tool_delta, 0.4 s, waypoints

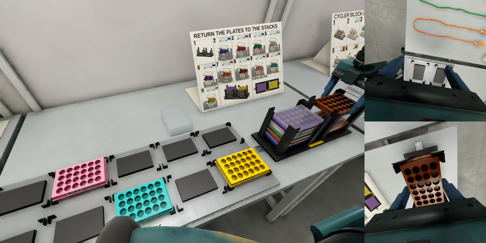R 501 326 442, 0 100 0, 36 0 -93, 80. L -495 275 30, -1 100 -2, -31 2 95, 104. Base. Head -18 43. Camera 439, 0 68 73, 100 0 0

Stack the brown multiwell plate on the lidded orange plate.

R500501551500500498490 B500500500
